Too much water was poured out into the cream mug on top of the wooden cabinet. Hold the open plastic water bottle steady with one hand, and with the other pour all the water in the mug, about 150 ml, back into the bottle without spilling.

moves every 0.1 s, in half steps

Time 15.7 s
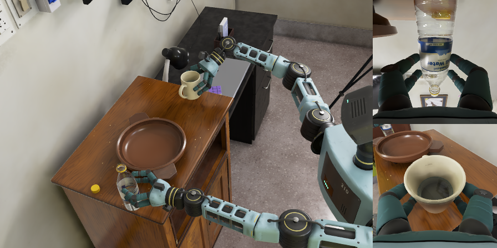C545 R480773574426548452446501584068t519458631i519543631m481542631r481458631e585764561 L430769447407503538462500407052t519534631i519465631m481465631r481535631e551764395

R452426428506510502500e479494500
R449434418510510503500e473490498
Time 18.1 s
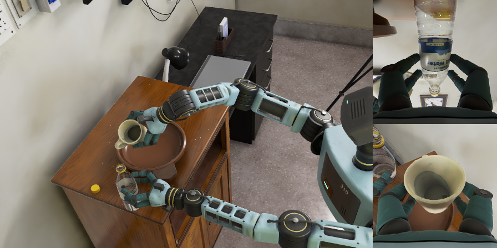C545 R434742480422562511470448580068t519458631i519543631m481542631r481458631e528743519 L430769447407503538462500407052t519534631i519466631m481465631r481534631e551764396

R486488433511504499500
R490490449509502498500
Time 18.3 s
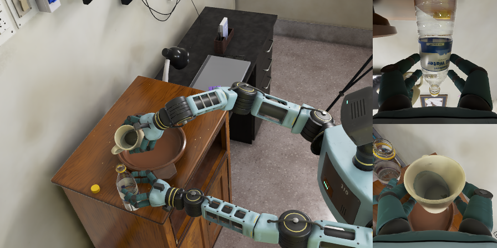C545 R433742474423562514470445578068t519458631i519543631m481542631r481458631e526741512 L430769447407503538462500407052t519534631i519466631m481465631r481534631e551764396

R495492461506502500500
hold
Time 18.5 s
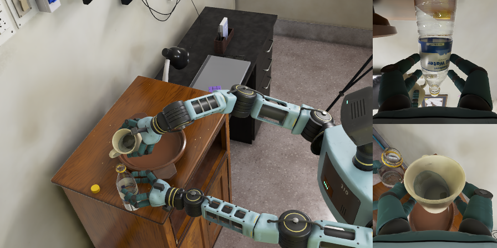C545 R432741471423562516471444577068t519458631i519543631m481542631r481458631e526740508 L430769447407503538462500407052t519534631i519466631m481465631r481534631e551764396

hold
hold
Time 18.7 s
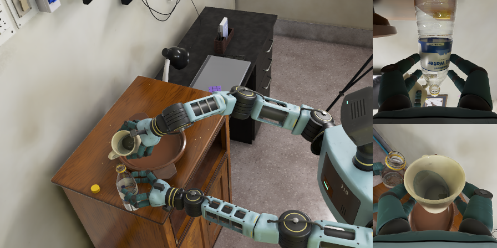C545 R432741469423562517471443577068t519458631i519543631m481542631r481458631e525740507 L430769447407503538462500407052t519534631i519466631m481465631r481534631e552764396

R505496497
hold
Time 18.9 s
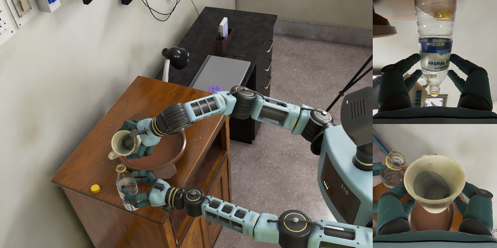C545 R432741469423562517471443577068t519458631i519543631m481542631r481458631e525740506 L430769447407503538462500407052t519534631i519466631m481465631r481534631e552764396

hold
hold
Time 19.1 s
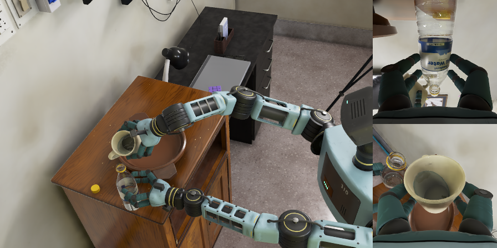C545 R432741469423562517471443577068t519458631i519543631m481542631r481458631e525740506 L430769447407503538462500407052t519534631i519466631m481465631r481534631e551764396

hold
hold
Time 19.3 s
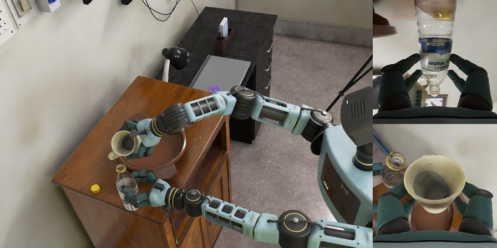C545 R432741469423562517471443577068t519458631i519543631m481542631r481458631e525740506 L430769447407503538462500407052t519534631i519466631m481465631r481534631e551764396

hold
hold
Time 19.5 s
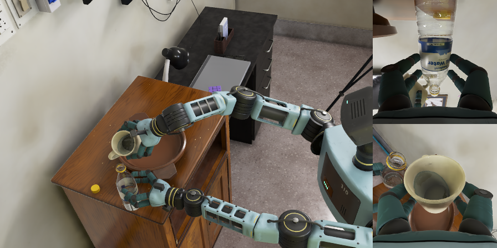C545 R432741469423562517471443577068t519458631i519543631m481542631r481458631e525740506 L430769447407503538462500407052t519534631i519466631m481465631r481534631e551764396

hold
hold
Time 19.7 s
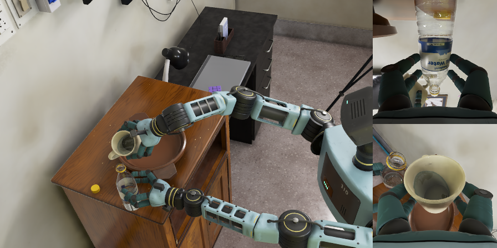C545 R432741469423562517471443577068t519458631i519543631m481542631r481458631e525740506 L430769447407503538462500407052t519534631i519466631m481465631r481534631e551764396

hold
R503494497504500499500
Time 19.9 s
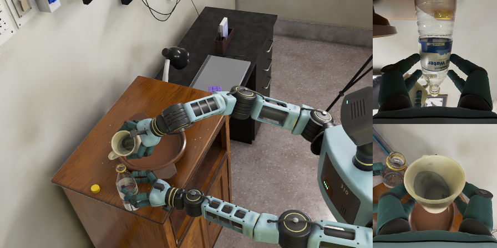C545 R432741469423562517471443577068t519458631i519543631m481542631r481458631e525740506 L430769447407503538462500407052t519534631i519466631m481465631r481534631e551764396

R500494492507500498500
R497494489509498497500
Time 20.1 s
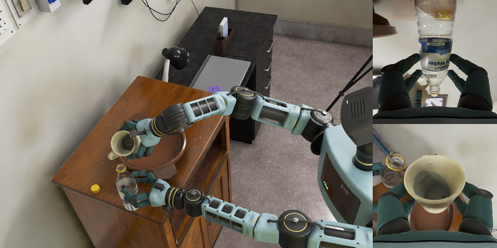C545 R431741469424562518471442576068t519458631i519543631m481542631r481458631e525739505 L430769447407503538462500407052t519534631i519466631m481465631r481534631e551764396

R498494487512498495500 Lt500498500
R496494486514498496500
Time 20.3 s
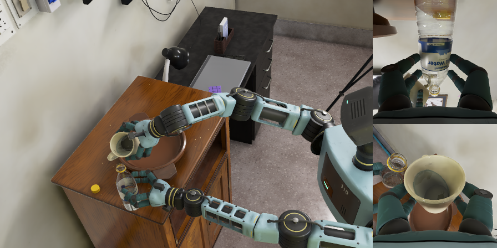C545 R430741468425563519469440574068t519458631i519543631m481542631r481458631e525739503 L430769447407503538462500407052t519534631i519466631m481465631r481534631e551764396

R496494486516498496500
R496494484516496496500
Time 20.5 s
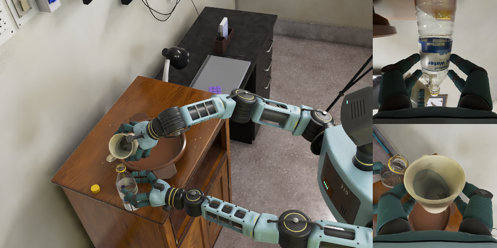C545 R430741467425563521468438572068t519458631i519543631m481542631r481458631e525738500 L430769447407503538462500407052t519534631i519466631m481465631r481534631e551764396

R498492485518494497500
R500492487520492497500
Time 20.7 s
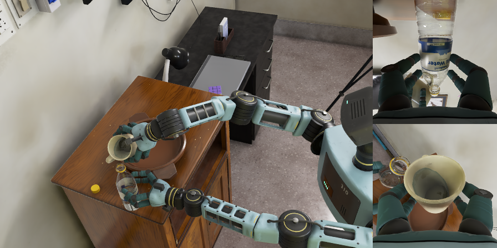C545 R429741466426563523466435568068t519458631i519543631m481542631r481458631e525737497 L430769447407503538462500407052t519534631i519466631m481465631r481534631e552764396

R499492489520492497500
R500490492521492498500
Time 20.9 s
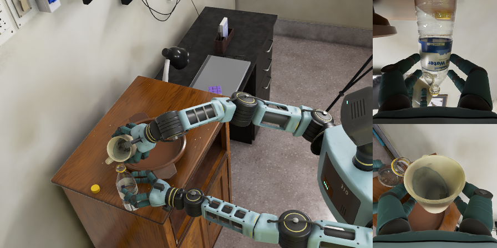C545 R429740465426562525464432563068t519458631i519543631m481542631r481458631e525737495 L430769447407503538462500407052t519534631i519466631m481465631r481534631e552764396

R500490494521492498500
R501488496521490498500
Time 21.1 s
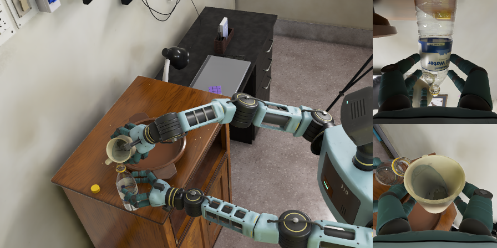C545 R428740465426561527462428558068t519458631i519543631m481542631r481458631e525736493 L430769447407503538462500407052t519534631i519466631m481465631r481534631e552764396

R501488496521492498500
R501488498519492499500
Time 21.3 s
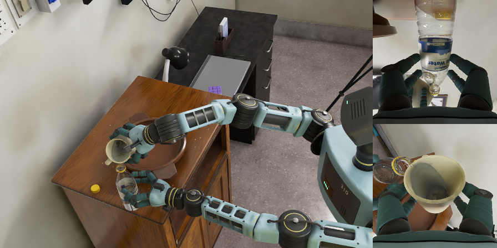C545 R428739465426560529460425553068t519458631i519543631m481542631r481458631e525736492 L430769447407503538462500407052t519534631i519466631m481465631r481534631e552764396

R503490497515494500500
R503492497513494500500
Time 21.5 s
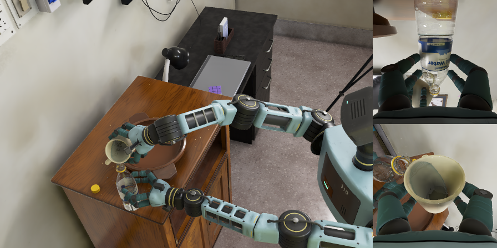C545 R427739465425559530459423548068t519458631i519543631m481542631r481458631e526736491 L430769447407503538462500407052t519534631i519466631m481465631r481534631e552764396

R502494499511496499500
R502494499 Lt500495499i500507499m500507499r500492499
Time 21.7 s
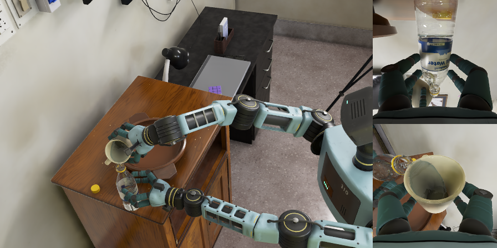C545 R427738465425558531458421545068t519458631i519543631m481542631r481458631e526736490 L430769447407503538462500407052t519534631i519466631m481465631r481534631e552764396

R504494499506498500500
R505494497506498500500 Lt500495500
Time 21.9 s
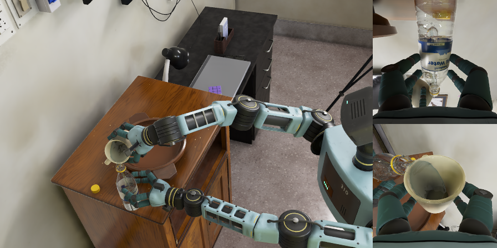C545 R427738465425558532457421544068t519458631i519543631m481542631r481458631e526735489 L430769447407503538462500407050t519533630i519466631m481466631r481533631e552764396

R505494497508496500500
R505494497
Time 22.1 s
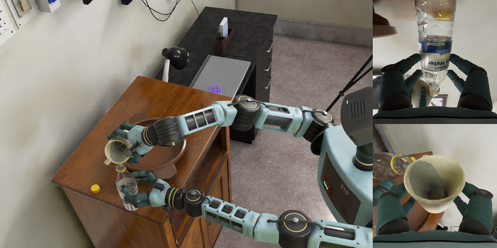C545 R427738465425557532457420542068t519458631i519543631m481542631r481458631e526735489 L430769447407503538462500407050t519533631i519467631m481466631r481533631e552764396

R504494499508496500500
R504494499
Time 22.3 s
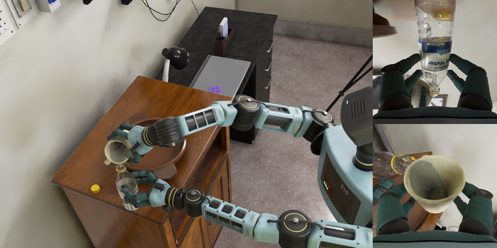C545 R427738465424557533456419540068t519458631i519543631m481542631r481458631e526735489 L430769447407503538462500407050t519533631i519467631m481466631r481533631e552764396

R504494499508498500500
R505494497508498500500
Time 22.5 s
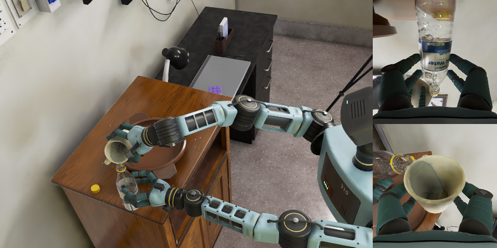C545 R426737465424556533456419538068t519458631i519543631m481542631r481458631e526735489 L430769447407503538462500407050t519533631i519467631m481466631r481533631e552764396

R505494497508498500500
R505494497508496500500
